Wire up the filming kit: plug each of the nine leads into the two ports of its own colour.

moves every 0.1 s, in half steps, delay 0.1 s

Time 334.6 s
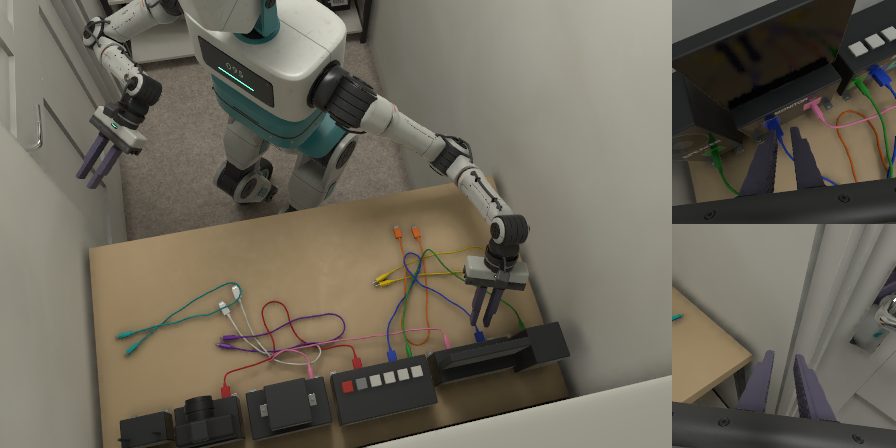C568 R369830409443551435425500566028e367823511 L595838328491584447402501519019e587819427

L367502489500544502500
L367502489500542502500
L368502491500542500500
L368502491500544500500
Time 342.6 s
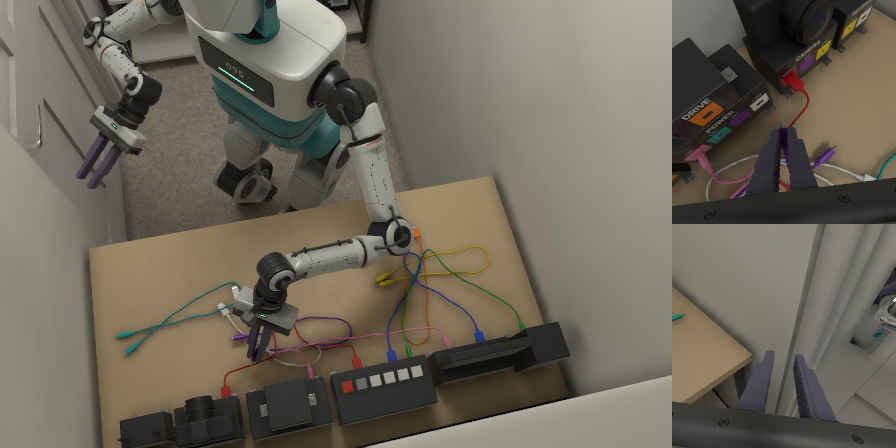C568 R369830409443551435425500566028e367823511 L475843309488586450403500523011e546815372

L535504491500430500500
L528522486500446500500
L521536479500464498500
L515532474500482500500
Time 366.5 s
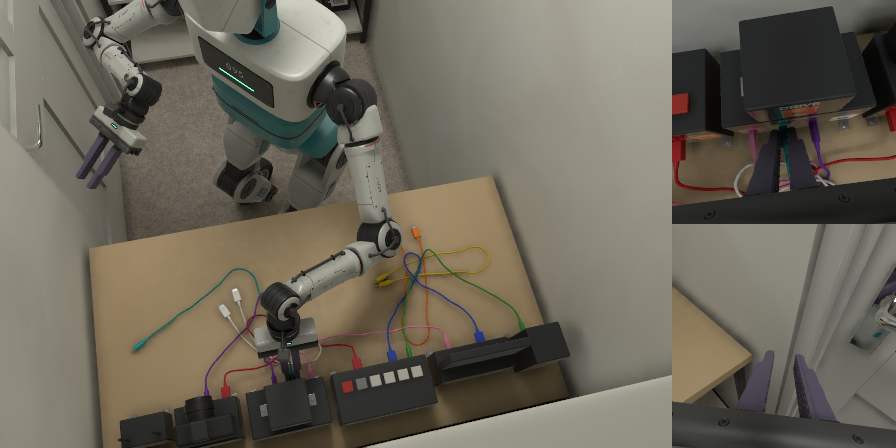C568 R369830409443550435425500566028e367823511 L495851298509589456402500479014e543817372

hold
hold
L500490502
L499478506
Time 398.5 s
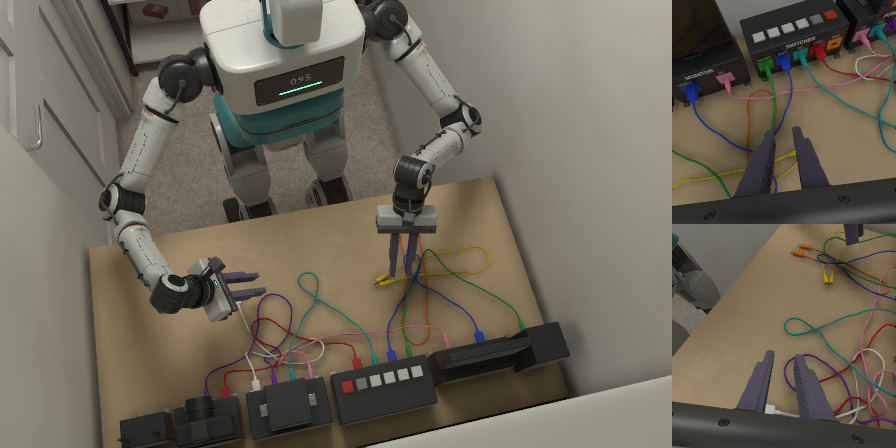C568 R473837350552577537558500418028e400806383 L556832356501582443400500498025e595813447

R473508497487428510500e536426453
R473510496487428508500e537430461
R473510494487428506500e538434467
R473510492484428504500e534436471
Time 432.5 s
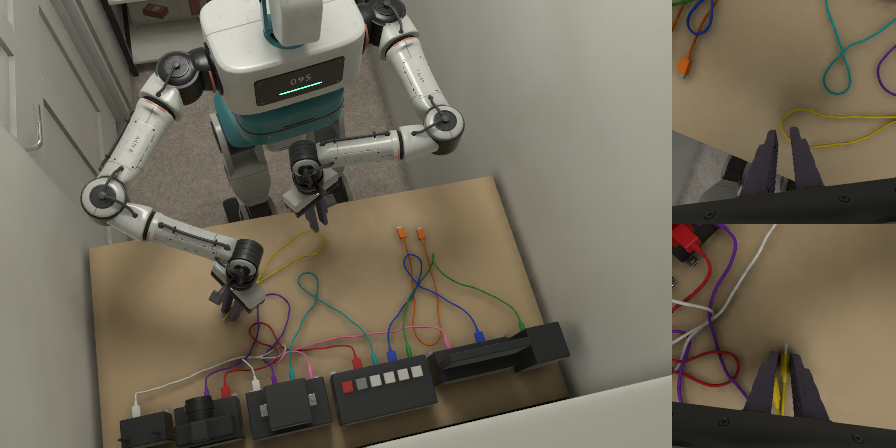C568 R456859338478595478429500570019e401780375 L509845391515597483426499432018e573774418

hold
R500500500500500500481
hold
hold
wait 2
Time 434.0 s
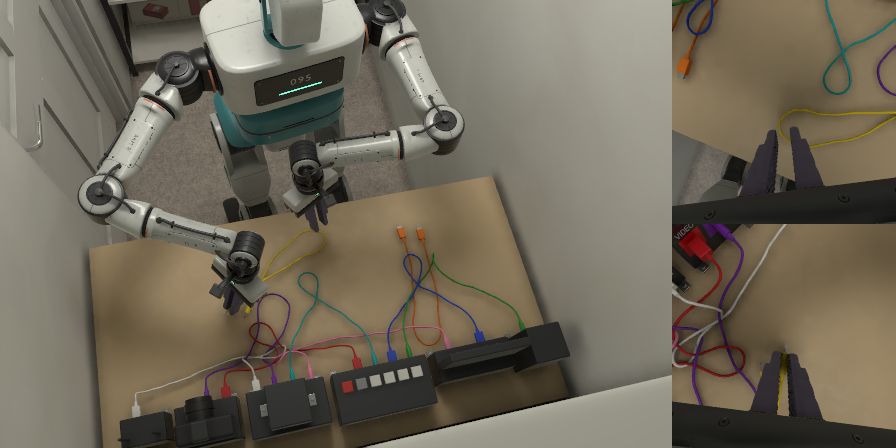C568 R457848339479595477427501569011e399776376 L509845391515597483426499432018e573774418

R450476446500464502500e456484520 L500500500
R431492424500454500500e444488534
R422500414498448500500e442496536
R419502410496444501500e450502535
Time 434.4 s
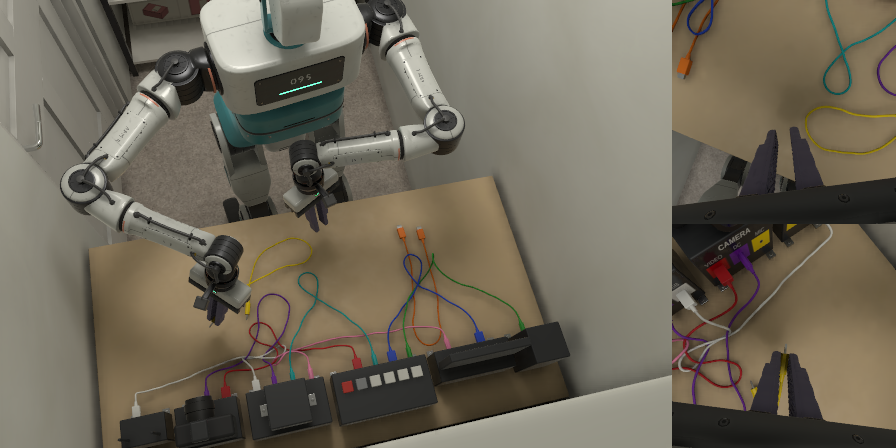C568 R445844326486595473411500546011e388773382 L509845391515597482426499432018e573774418

R417500408496442501500e460502530
R417500410498444500500
R422502414496446503500
R429508419496450503500
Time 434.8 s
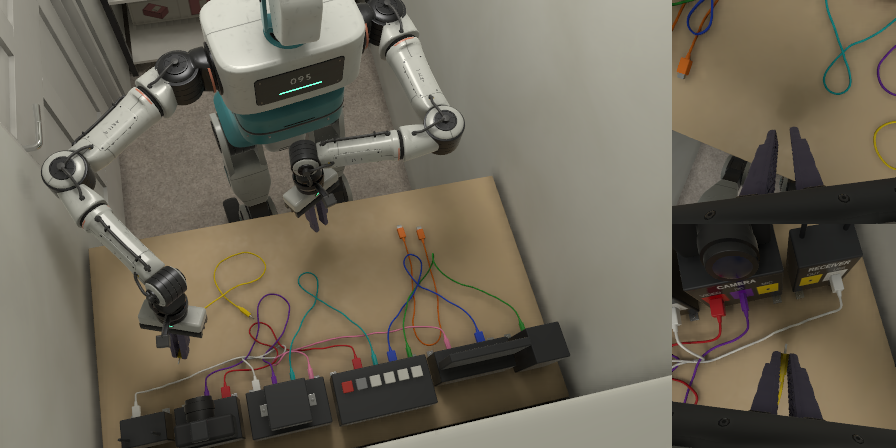C568 R427844306499595468400501505011e382774387 L509845391515597482426499432018e573774418

R448522430498460500500
R470536441498474500500
R490532455498486502500
R502520467
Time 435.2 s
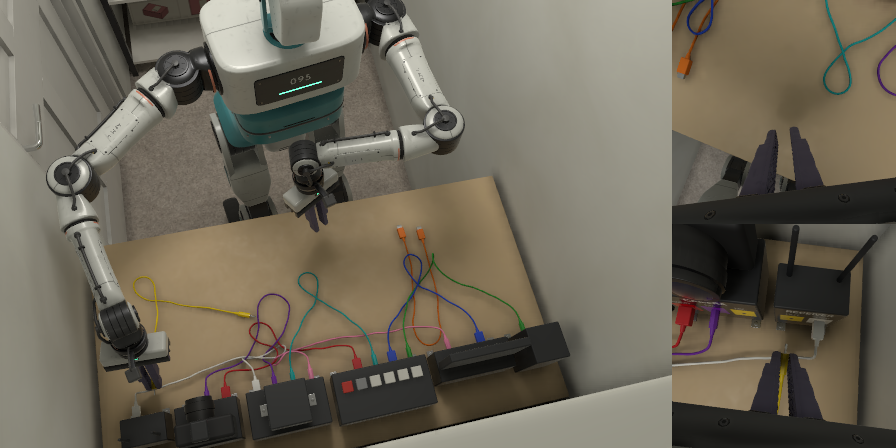C568 R417849291507594468402500480011e387778383 L509845391515597482426499432018e573774418

R506508483
R503504496498500500500
hold
hold
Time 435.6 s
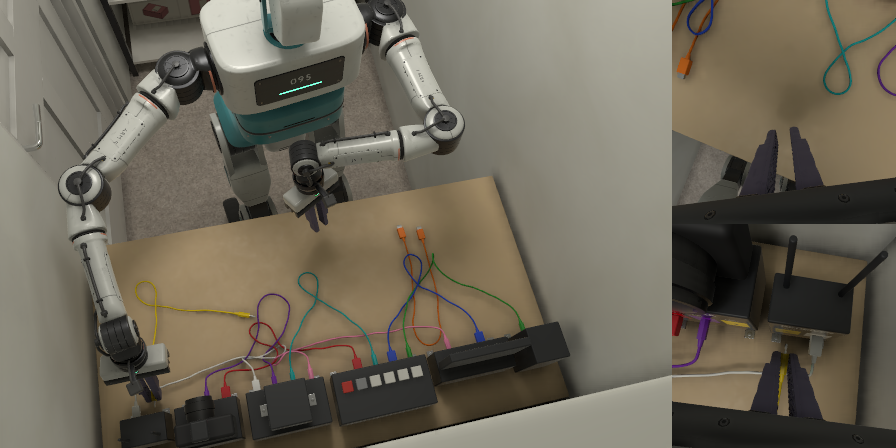C568 R418851288507594467402500478011e389778381 L509845391515597483426499432018e573774418

hold
hold
R502498498
R501498496
R503498490
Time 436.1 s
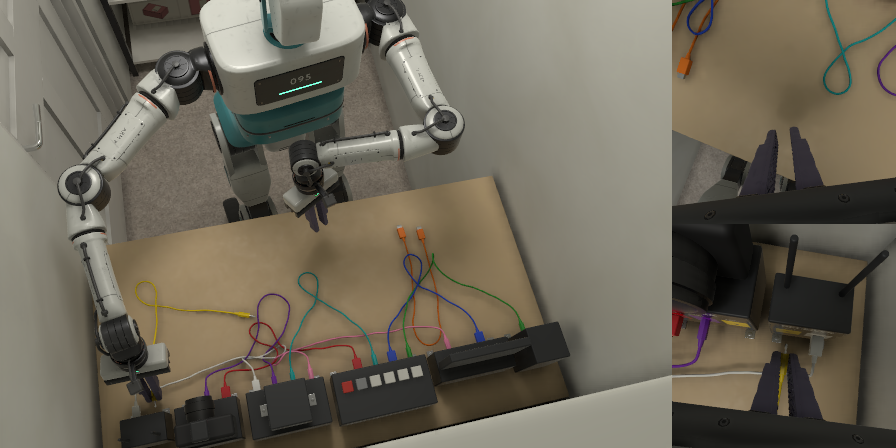C568 R418851288507594467402500478011e390778381 L509845391515597483426499432018e573774418

R504500487502500500500
R504500487
R504500485
R502500486
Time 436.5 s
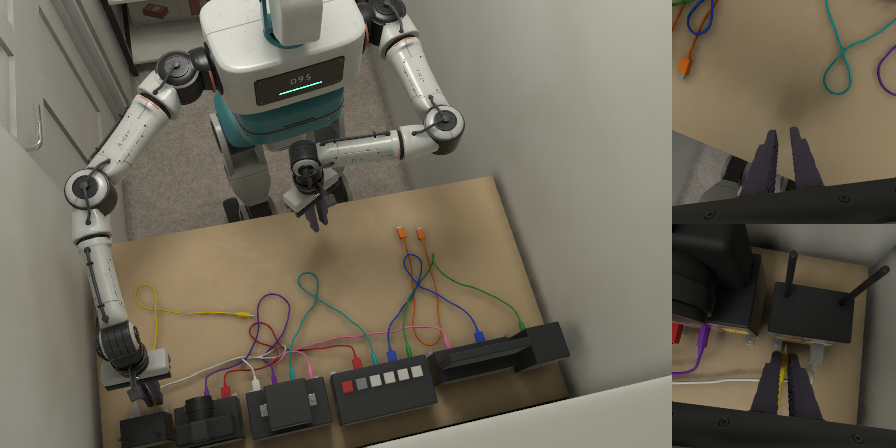C568 R419851285507594468402500478011e394779378 L509845391515597483426499432018e573774418

R504500485
R502500486
R506498485
R506498481
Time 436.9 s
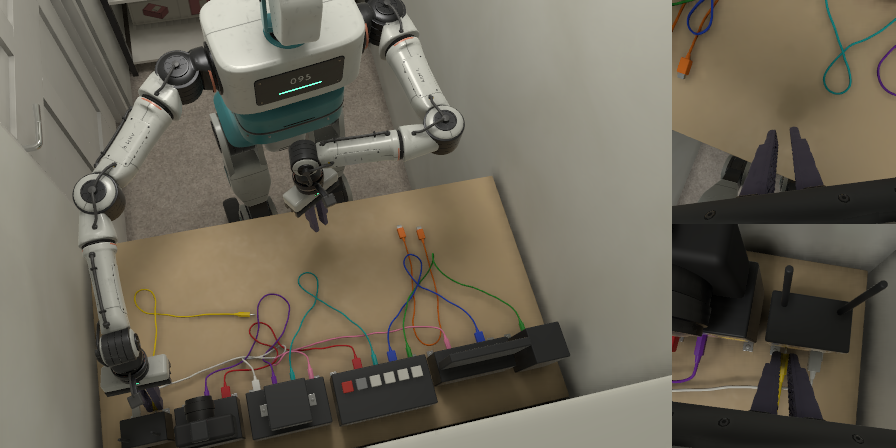C568 R419851282507595469402500478011e398779376 L509845391515597482426499432018e573774418

R505498479
R506498481
R505498479
hold
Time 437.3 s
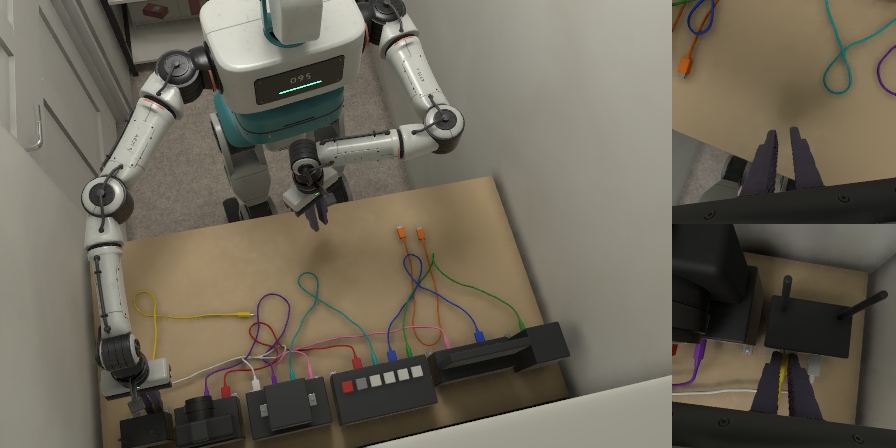C568 R419851281507595470402500478011e402780375 L509844391515597482426499432018e573774418

hold
hold
R503500492
R502500500494500499510
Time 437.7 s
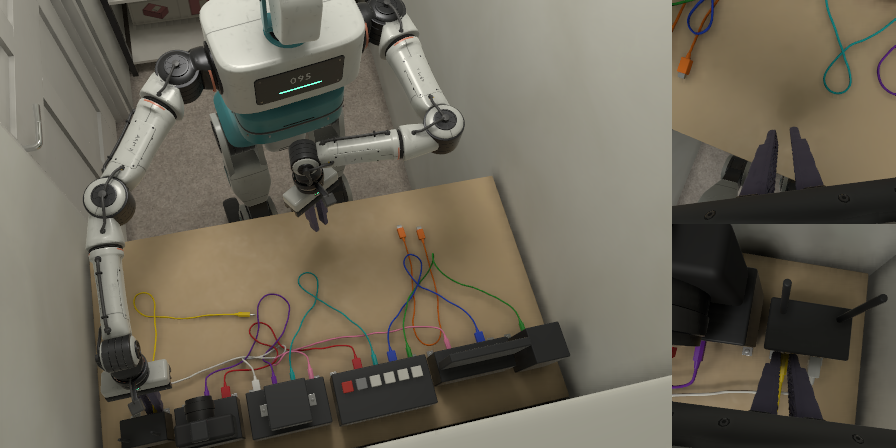C568 R420851281507595469402500479011e402780375 L509844391515597482426499432018e573774418

R500500500496500499507
R502500500
R502500500
hold
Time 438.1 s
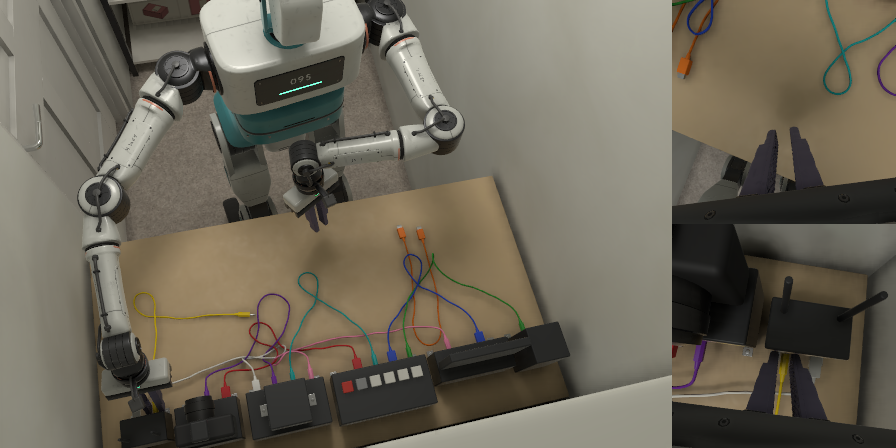C568 R420851281507594468402500479018e400780376 L509845391515597483426499432018e573774418

hold
R498500500
R497500506
R496502515
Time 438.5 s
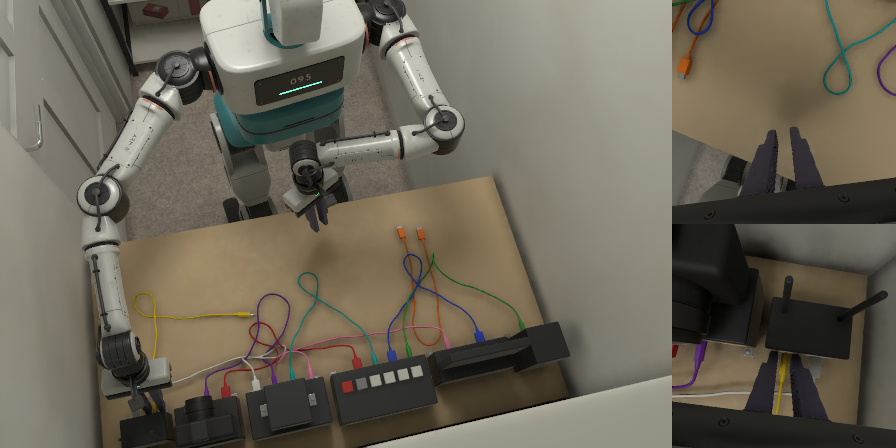C568 R420851281507594468402500479018e398779376 L509845391515597483426499432018e573774418

Re485492508
hold
hold
hold
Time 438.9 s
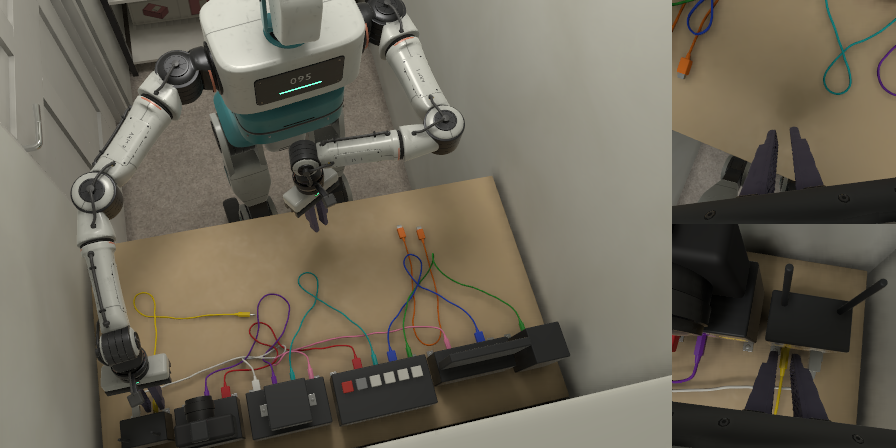C568 R419851283507594468402500479018e396778377 L509845391515597483426499432018e573774418

R500500502500500500482
hold
hold
hold
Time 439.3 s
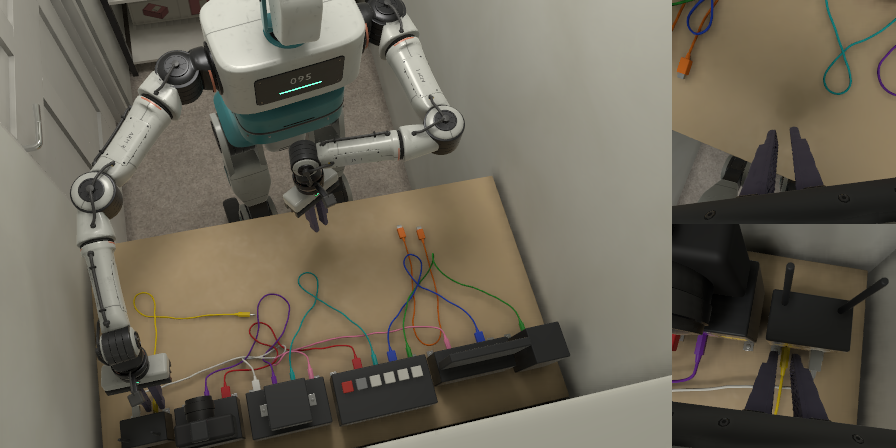C568 R419851283507594468402500479011e396778377 L509845391515597483426499432018e573774418

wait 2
R500500498
R501500492
R504500485
R505500477
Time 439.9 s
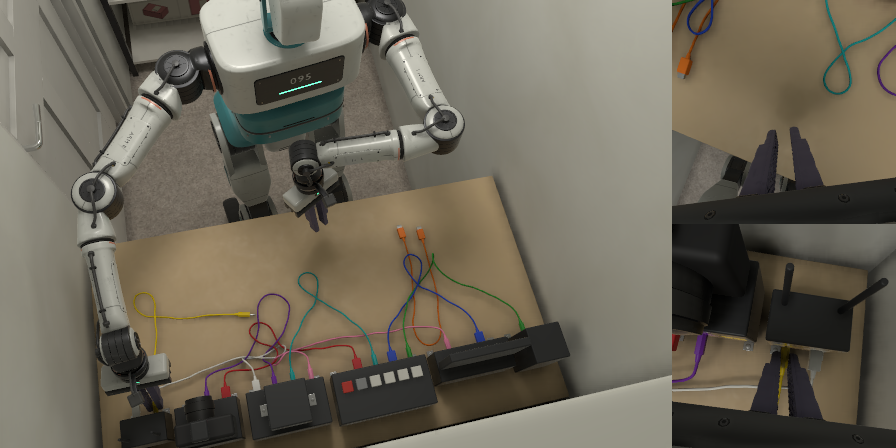C568 R419851283507595469402500478011e398779376 L509844391515597482426499432018e573774418

R508500467
R507500465
R509498459
R509498459
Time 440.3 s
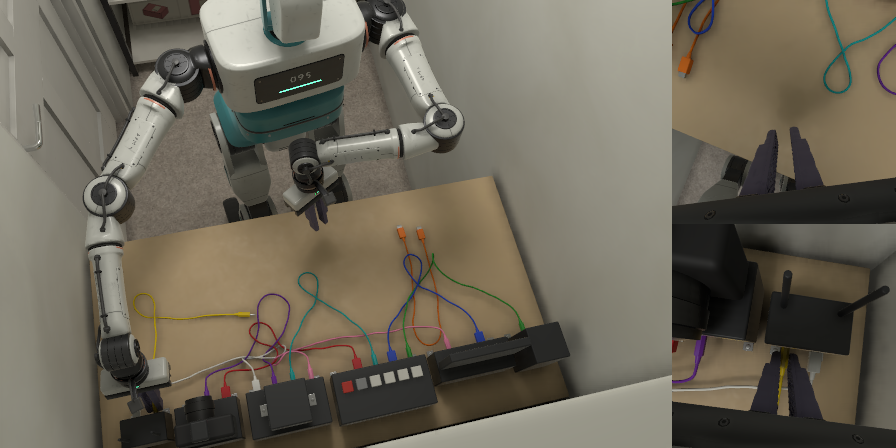C568 R419851282506596473402500478011e405779374 L509844391515597482426499432018e573774418

R511498458
hold
hold
R506498473
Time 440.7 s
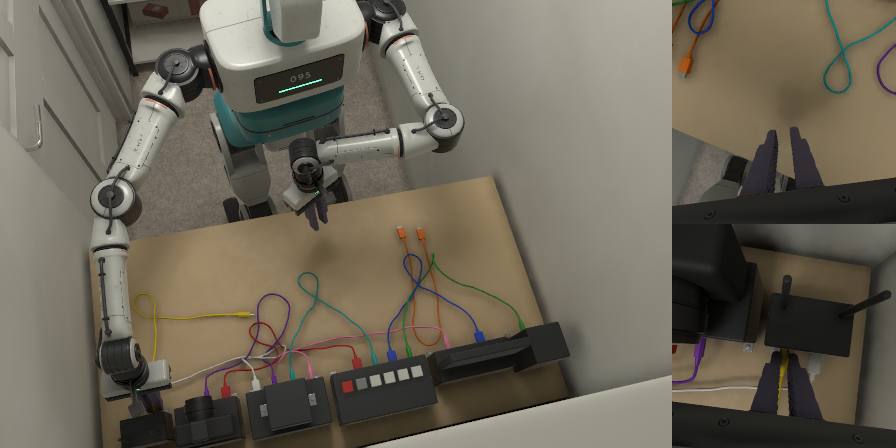C568 R419851282506596474402500479011e406779373 L509844391515597482426499432018e573774418

R504500485
R503500494
R502500500
R502500502
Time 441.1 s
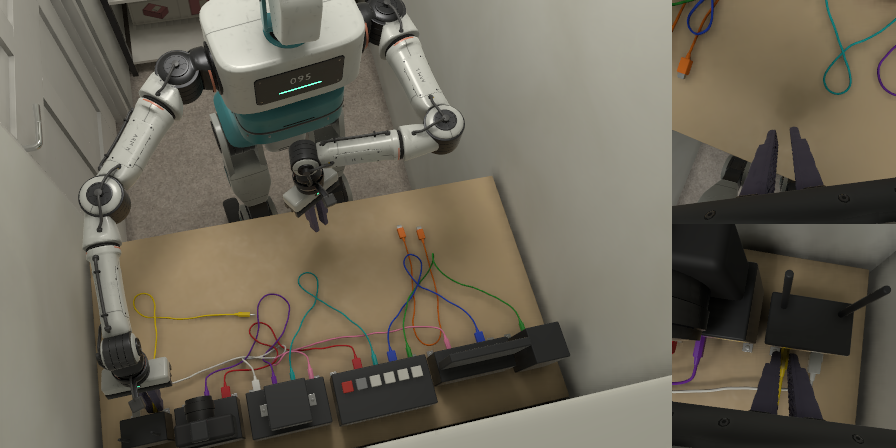C568 R419851282506595469402500479011e398779376 L509845391515597483426499432018e573774418

hold
hold
R500500500500500500500
hold
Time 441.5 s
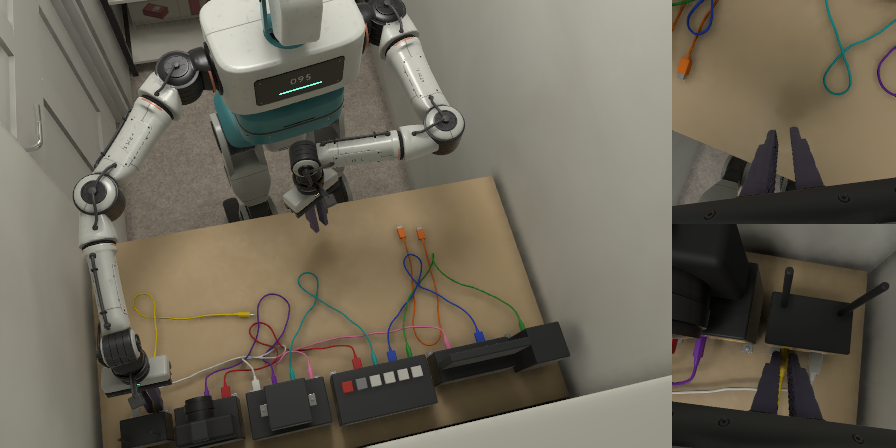C568 R419851282507595468402500479011e398779377 L509845390515597483426499432018e573774418

hold
hold
R500500500
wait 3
R500500500500500500510
R500500500500500500509
hold
hold
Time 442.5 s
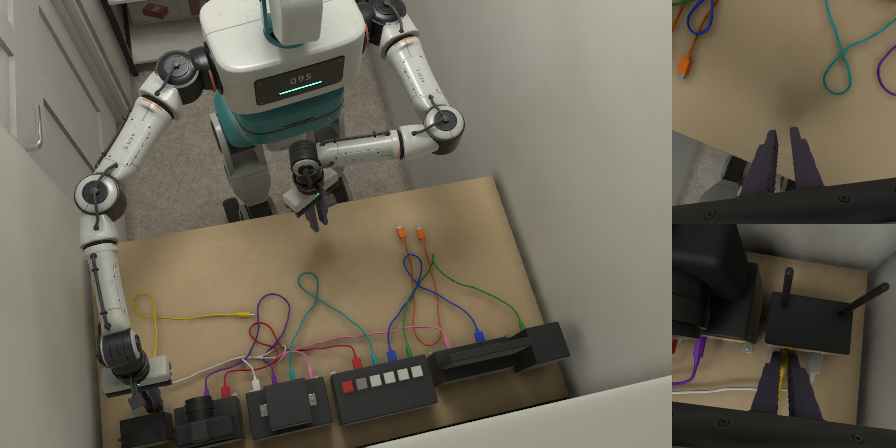C568 R419851282507595468402500479011e398779376 L509845391515597483426499432018e573774418

hold
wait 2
R498492502
R499482508498500498500
R502462514498498498500
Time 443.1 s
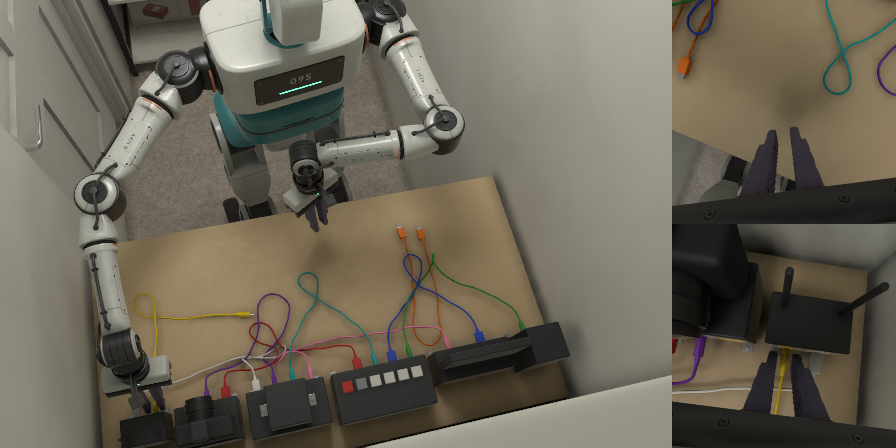C568 R419850283507595468402500479020e396778377 L509845391515597483426499432018e573774418

R503444522500494500500
R521448538500480500500
R544468557500462500500
R565488576502444500500
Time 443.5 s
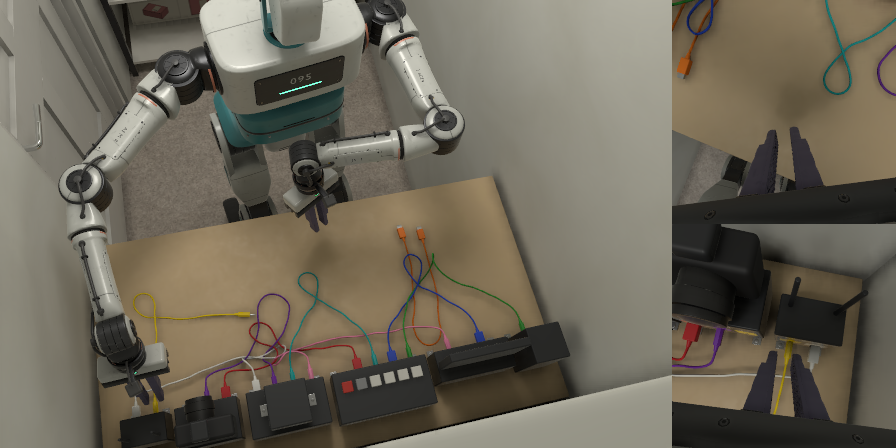C568 R422840289510594468405500468020e388775382 L509845391515597483426499432018e573774418

R581502590502430500500
R590508599502422500500e472498520
R592508601502422502500
R592506603502422502500
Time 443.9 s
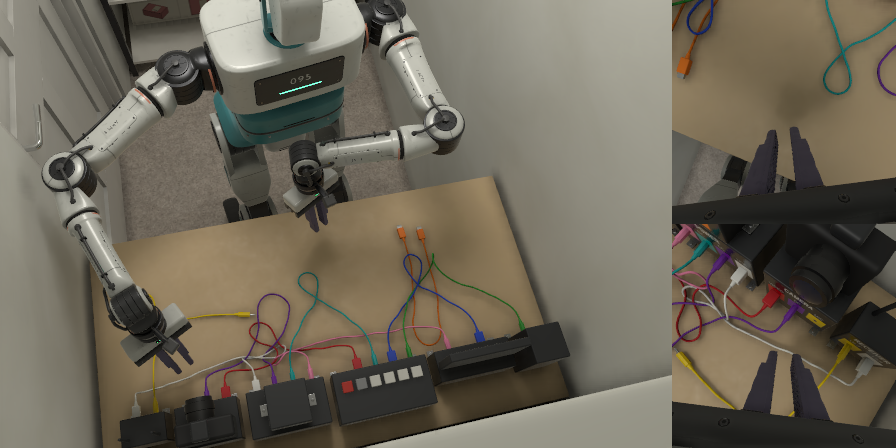C568 R440840309524594478434499425020e381775387 L509845391515597483426499432018e573774418

R591508605502420500500
R583508596502426500500
R574506585502436500500
R555504561502452500500
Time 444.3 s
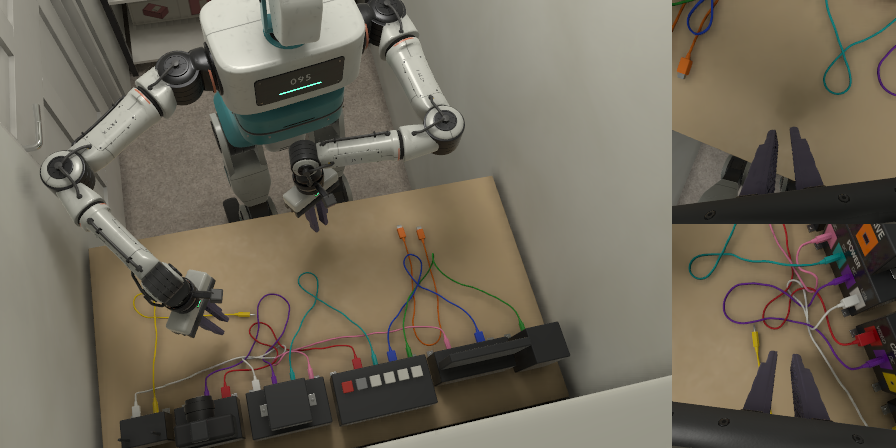C568 R458841331531595494484499401020e383776386 L509845391515597483426499432018e573774418

R529502536502472500500e509496493
R512502515500488500500
hold
hold
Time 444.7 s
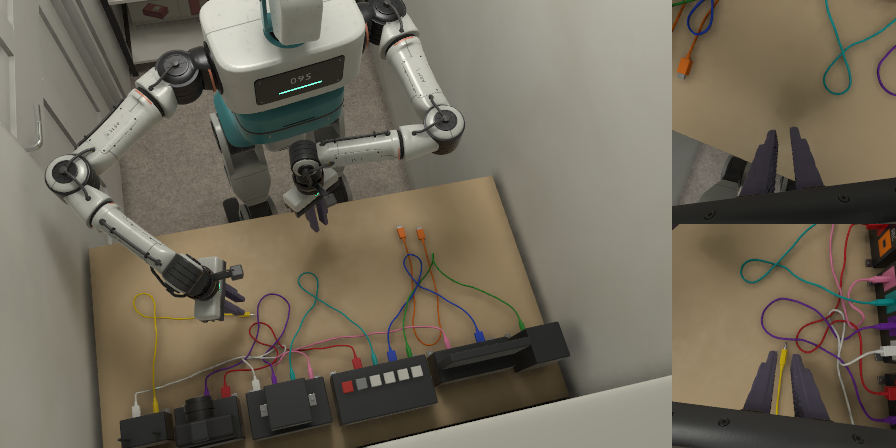C568 R464842338531595500503499400020e384776385 L509845391515597483426499432018e573773418

R500500500
hold
R500502498502502500500
R501510494502506502500
R503528496502508502500
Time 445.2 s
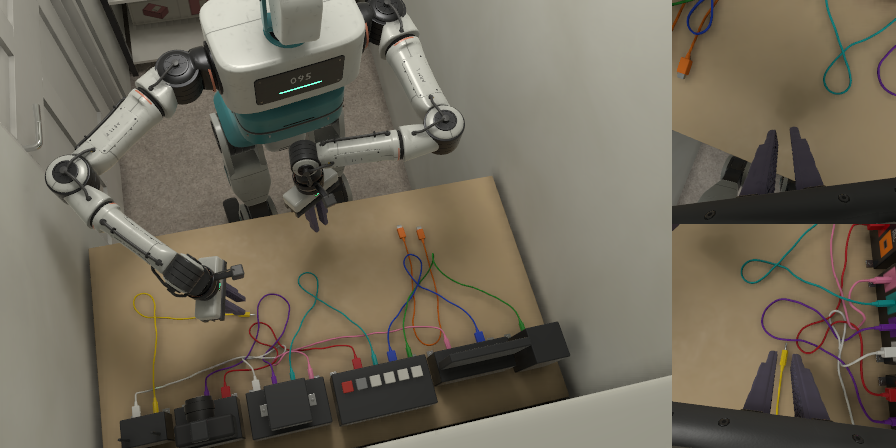C568 R464842338531595500502500400020e385776384 L509845391515597483426499432018e573773418

R502550498
R498562500
R500564500
R500550500
